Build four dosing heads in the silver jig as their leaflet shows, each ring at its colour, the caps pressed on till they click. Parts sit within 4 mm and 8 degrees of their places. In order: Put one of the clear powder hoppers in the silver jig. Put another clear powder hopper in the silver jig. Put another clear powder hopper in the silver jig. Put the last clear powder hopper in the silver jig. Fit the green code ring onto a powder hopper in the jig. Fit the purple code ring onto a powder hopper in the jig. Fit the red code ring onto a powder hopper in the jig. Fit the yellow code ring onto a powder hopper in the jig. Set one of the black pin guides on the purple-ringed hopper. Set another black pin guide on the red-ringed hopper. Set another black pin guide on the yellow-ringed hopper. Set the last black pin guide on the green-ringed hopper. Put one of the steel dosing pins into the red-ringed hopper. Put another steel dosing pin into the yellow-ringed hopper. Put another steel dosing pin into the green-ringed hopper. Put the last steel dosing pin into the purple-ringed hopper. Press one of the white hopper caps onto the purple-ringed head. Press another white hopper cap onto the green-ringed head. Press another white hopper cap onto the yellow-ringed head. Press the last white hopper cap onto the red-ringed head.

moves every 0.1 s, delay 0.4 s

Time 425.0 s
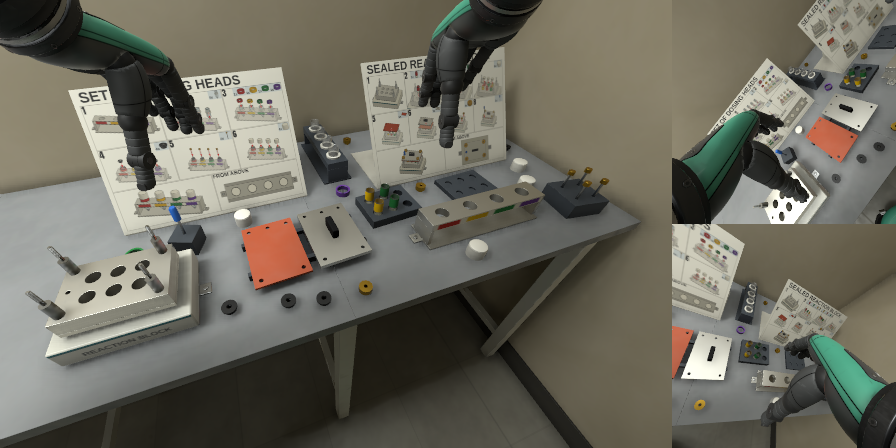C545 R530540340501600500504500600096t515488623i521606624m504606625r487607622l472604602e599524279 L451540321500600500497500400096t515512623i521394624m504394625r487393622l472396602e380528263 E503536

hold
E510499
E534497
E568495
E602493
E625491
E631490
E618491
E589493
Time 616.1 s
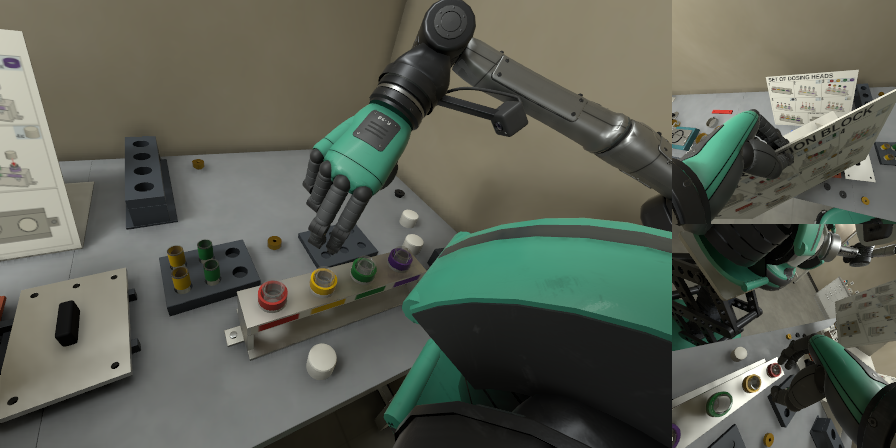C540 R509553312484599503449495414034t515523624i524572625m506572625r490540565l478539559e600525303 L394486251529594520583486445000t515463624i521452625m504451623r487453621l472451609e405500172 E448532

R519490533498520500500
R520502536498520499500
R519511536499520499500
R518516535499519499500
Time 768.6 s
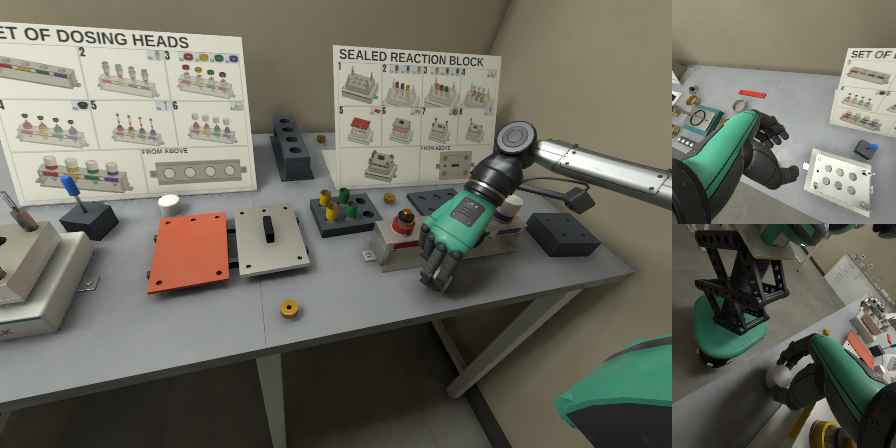C542 R551590323500600499428499431030t515524624i524569625m506569626r490541558l478541553e615532279 L356513300535593512581477446044t515483624i521424625m504424625r488424622l472422610e384510215 E474530

R500485501500514501500
R500483503500519500500
R500481504500520500500
R500480506500520500500
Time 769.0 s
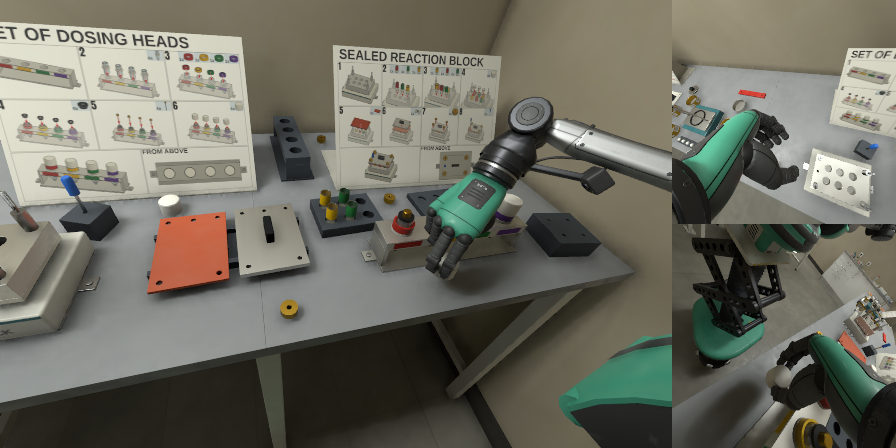C542 R551582323501600499425500433030t515524624i524569625m506569626r490542556l478542551e616531278 L356513300535593512581477446044t515483624i521424625m504424625r488424622l472422610e384510215 E474530

R501480508500520500500
R501481511500520500500
R501483514500520501500
R500485517501520501500
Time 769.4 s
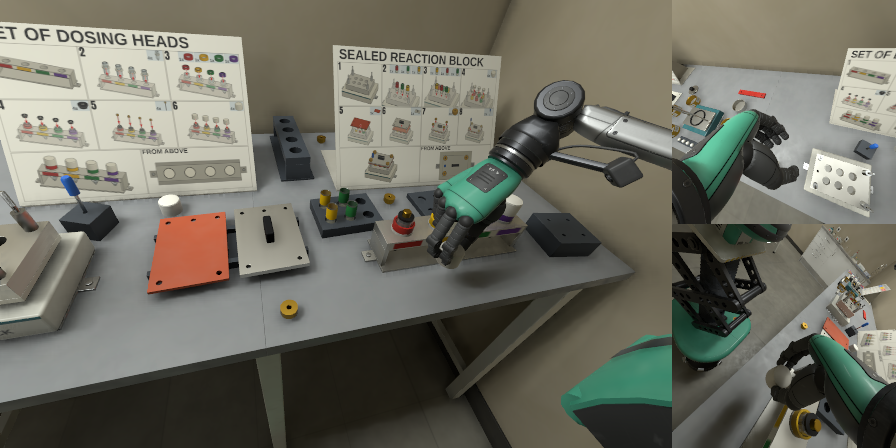C542 R551576325500600499412500452030t515524624i524569625m506569626r490543556l478542551e618527273 L356513300535593512581477446044t515483624i521424625m504424625r488424622l472422610e384510215 E474530

R500487518501520500500
R500490518500520500500
R501492517500520500500
R501494516500520500500e501501498
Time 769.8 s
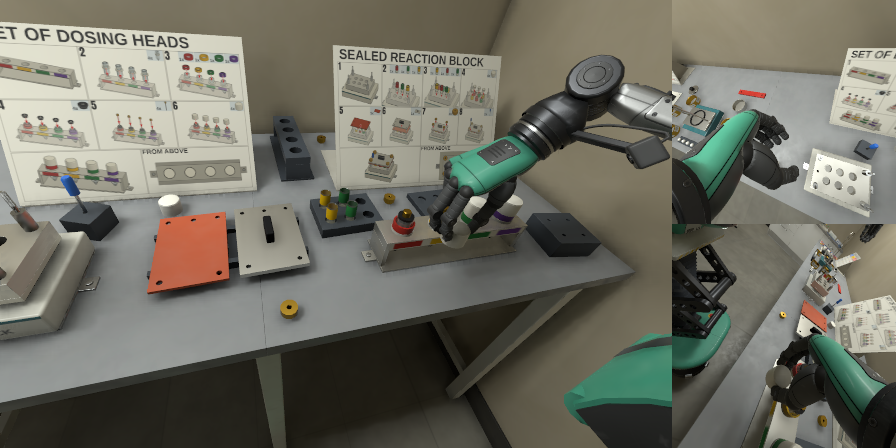C542 R551568329500600499402500478030t515524624i524569625m506569626r490543556l478542551e619524269 L356513300535593512581477446044t515483624i521424625m504424625r488424622l472422610e384510215 E474530

R501494515501520500500
R500496514501520500500
R500498512500519500500
R500500509500519500500
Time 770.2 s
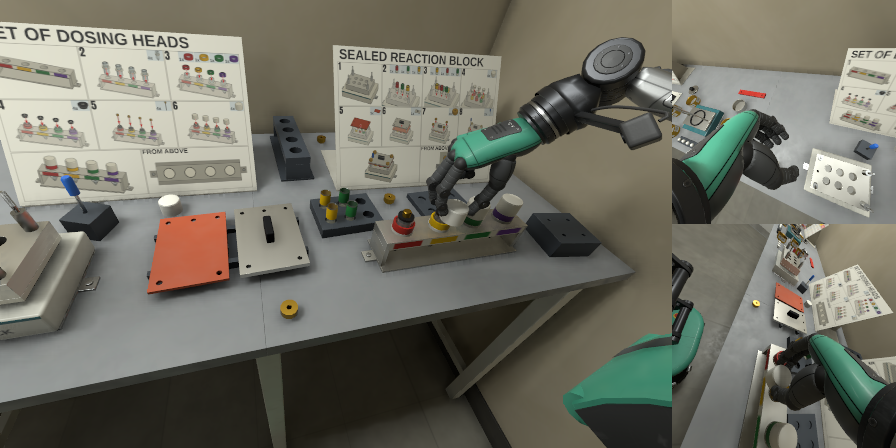C542 R551564336500600499400500507030t515524624i524569625m506569626r490543556l478542551e619523268 L356513300535593512581477446044t515483624i521424625m504424625r488424622l472422610e384510215 E474530

R501502507500520500500
R501503505501519500500
R500503502501515500500
R500503500501510500500
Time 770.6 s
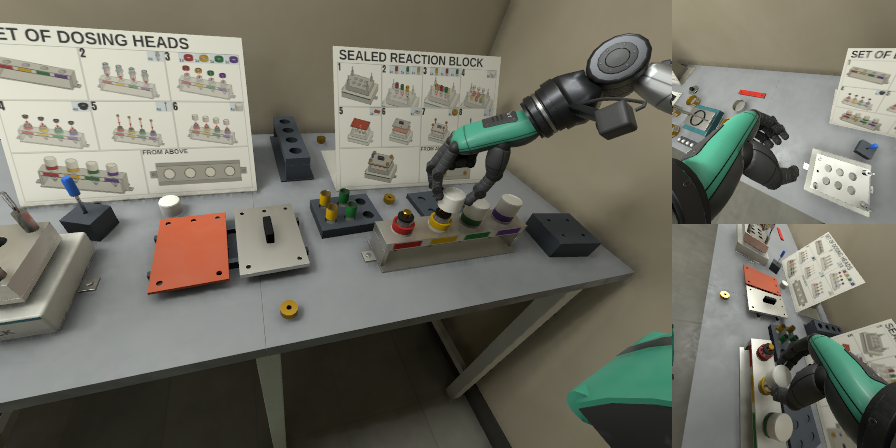C542 R551563342499600499406500534030t515524624i524569625m506569626r490543556l478542551e619523267 L356513300535593512581477446044t515483624i521424625m504424625r488424622l472422610e384510215 E474530

R500501500
hold
R500499500500500500500
R500500500
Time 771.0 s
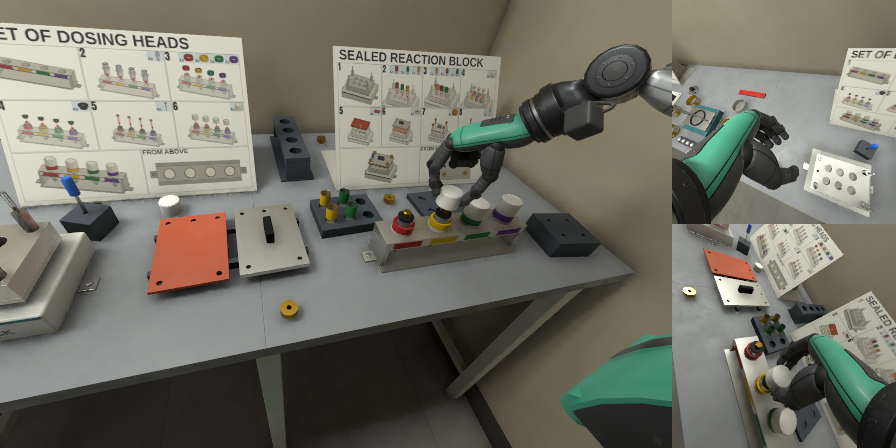C542 R551564344499600500417500556030t515524624i524569625m506569626r490543556l478542551e620520264 L356513300535593512581477446044t515483624i521424625m504424625r488424622l472422610e384510215 E474530

Rt500517495i499492498m500491497
R501501500t502530490i498485496m500485494r500499501l501500501
R502502500t504543481i497478493m499478490
R502503500
R501504499t505543480i497478492m499477490
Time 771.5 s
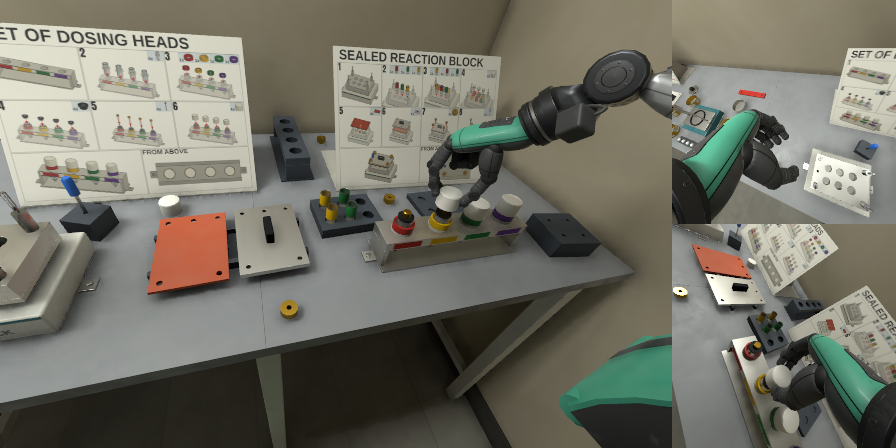C542 R551564344499600500420499560030t515524624i524569625m506569626r490543556l478542551e620520263 L356513300535593512581477446044t515483624i521424625m504424625r488424622l472422610e384510215 E474530

R500506499i497478492r499501499l500500499
R500506499
R500506500
R500504500
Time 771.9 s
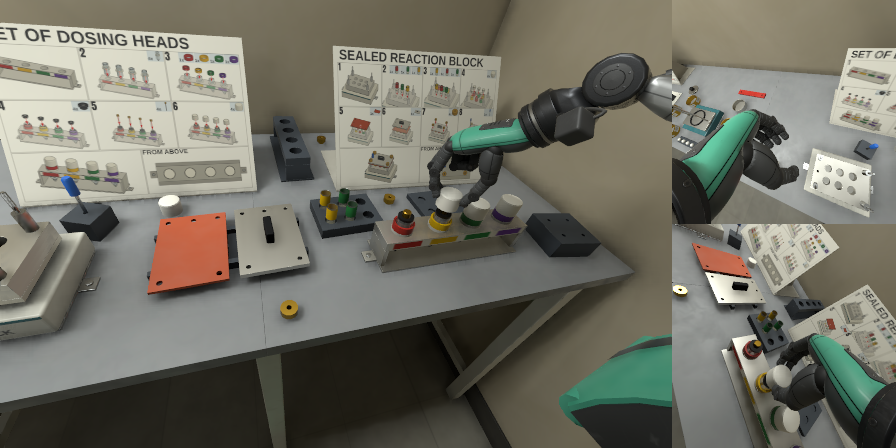C542 R551565344499600500420499560028t514525624i524568625m506568626r490542557l479542552e620520263 L356513300535593512581477446044t515483624i521424625m504424625r488424622l472422610e384510215 E474530

R500503500
R500502500
R500503500
R500505500
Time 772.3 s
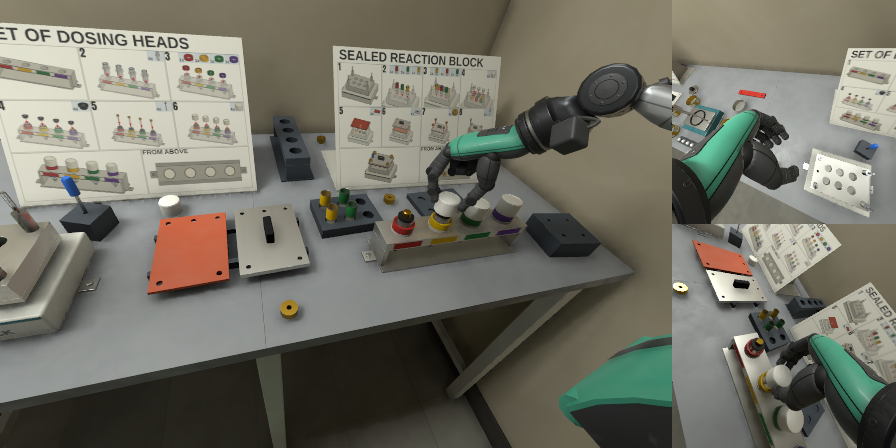C542 R551567344499600500420499560028t514526624i524568625m506568626r490543556l478542551e620519263 L356513300535593512581477446044t515483624i521424625m504424625r488424622l472422610e384510215 E474530

R500506500
R500506500
R500506499
R501506499
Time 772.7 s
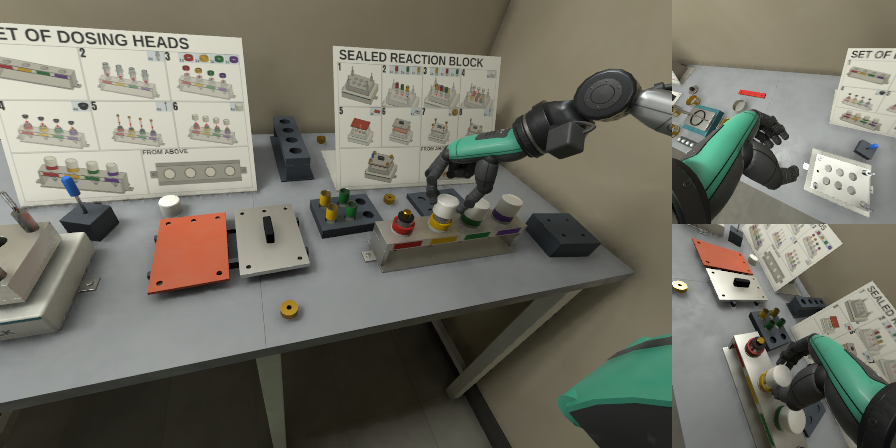C542 R551569344499600500420499560028t514526624i524568625m506569626r490543556l478542551e620519263 L356513300535593512581477446044t515483624i521424625m504424625r488424622l472422610e384510215 E474530

R500505500
R500507500
R500510500t507542480i497477492
R501512500
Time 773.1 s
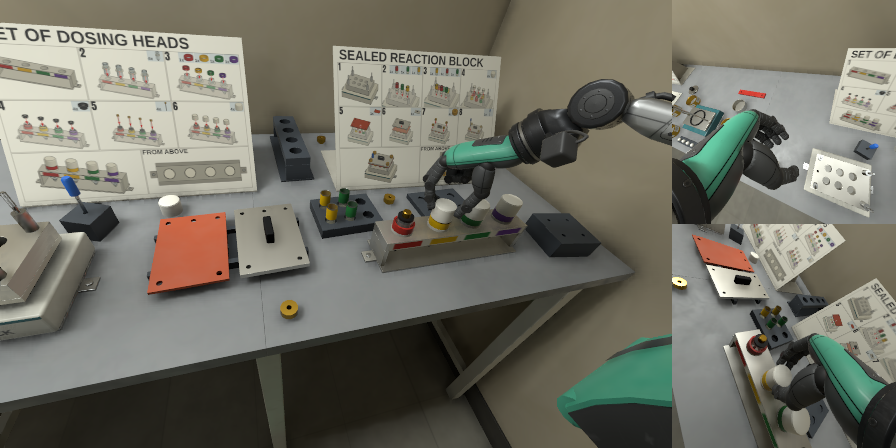C542 R551571344499600500420499559028t514526624i524568625m506569626r490543556l478542551e620519263 L356513300535593512581477446044t515483624i521424625m504424625r488424622l472422610e384510215 E474530

R501514500
R500515500
R500501501499500500500
hold
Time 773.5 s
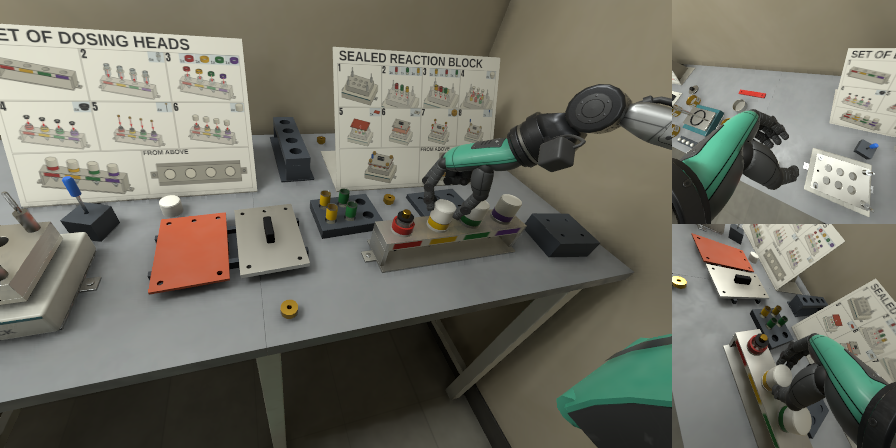C542 R551572345499600501420498560027t514526624i524568625m506568626r490543556l478542551e620519263 L356513300535593512581477446044t515483624i521424625m504424625r488424622l472422610e384510216 E474530

hold
hold
hold
hold
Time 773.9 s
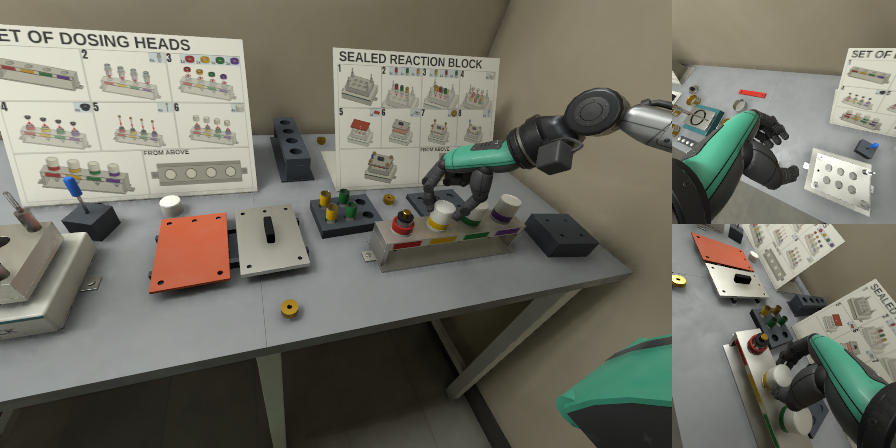C542 R551572345499600502420498560027t514525624i525567625m507568625r490543556l478542551e620519263 L355514300535593512581477446044t515483624i521424625m504424625r488424622l472422610e384511216 E474530

R500500501
hold
hold
hold
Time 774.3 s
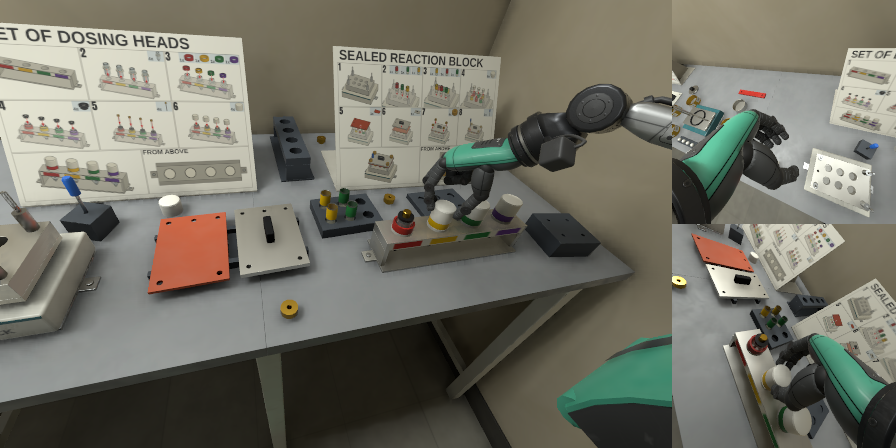C542 R551572344499600501420498559027t515525624i525567625m507568625r490543556l478542551e620519263 L356513300535593512581477446044t515483624i521424625m504424625r488424622l472422610e384510216 E474530

R500500500t504543480i496479492
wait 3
Rt503535486i497483494m499482492
R500501500t501514497i499493499m500493498
R501502500499500499500t500499500i500501500m500501500
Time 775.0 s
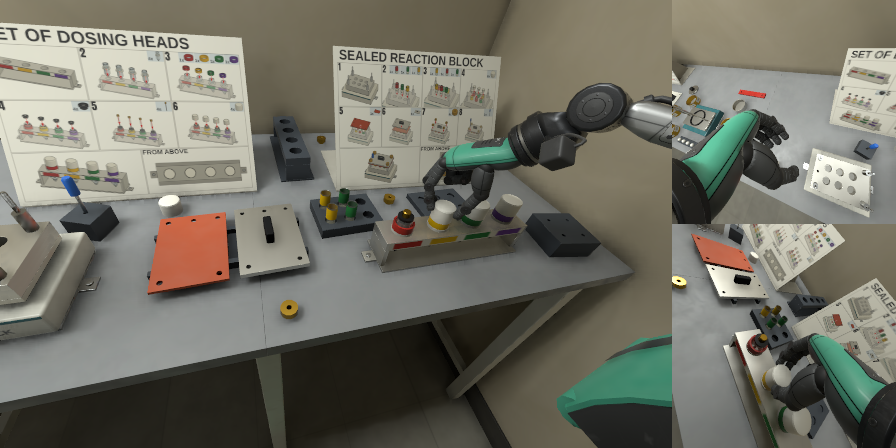C542 R551572344499600501420499560027t515525624i525567625m507568625r490543556l478542551e620519263 L356513300535593512581477446044t515483624i521424625m504424625r488424622l472422610e384510215 E474530

R501502499t500499500
Rt500499500i500502500m500501500
Rt500499500i500502500m500502500
R500501500t500495500i500505500m500505500r500499501l500500501
Rt500491500i499509500m500510500r500498503l500499504
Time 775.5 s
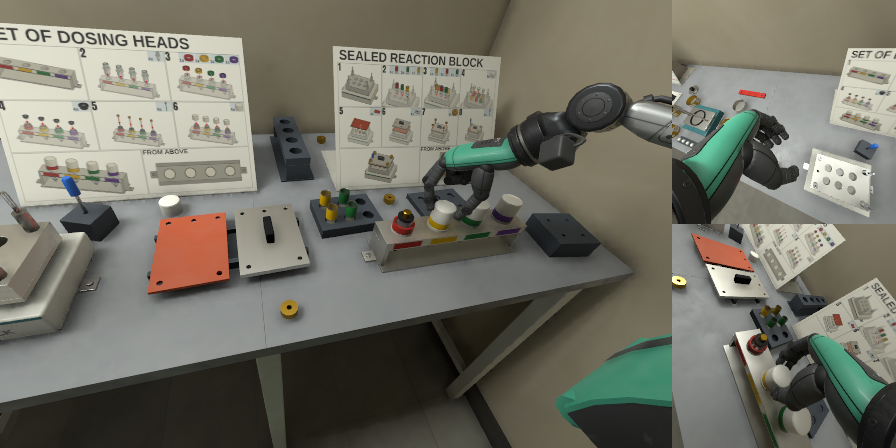C542 R551572344500600500420500560031t515523624i525569625m507569626r490543556l478542551e620519263 L356513300535593512581477446044t515483624i521424625m504424625r488424622l472422610e384510216 E474530

Rt500494500i499507500m500507500r501497505l500499503
Rt500498500i499502500m500502500r500499506l501498505 L500500500
Rr500499504l501500503
Rt500501500l500500503
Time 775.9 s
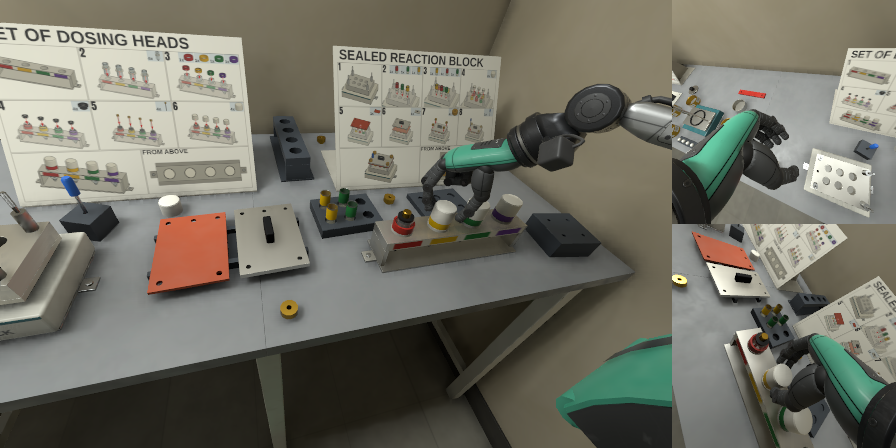C542 R551572344500600500420500560039t515520624i525573625m507573626r490543556l478541551e620519263 L356513300535593512581477446044t515483624i521424625m504424625r488424622l472422610e384510215 E474530

Rr500500502l500500502
Rr500500502
Rr500500502
R500496500r500500502l501500501
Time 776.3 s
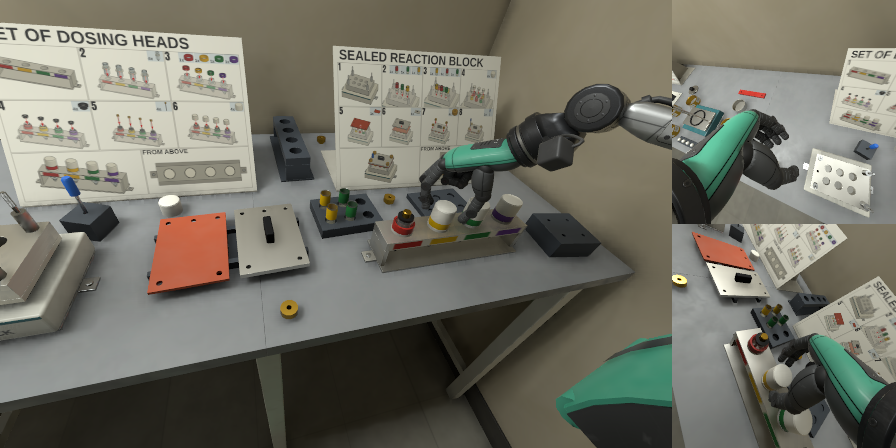C542 R551572344500600500420500560047t515516624i524577625m507578626r490540563l478540557e620519263 L356513300535593512581477446044t515483624i521424625m504424625r488424622l472422610e384510215 E474530

R500492500
R500486500
R499483499t500499500i499502500m500501499l500499501
R491481501500499500500
R481482502500498500500m500501500
R465488504500497500500
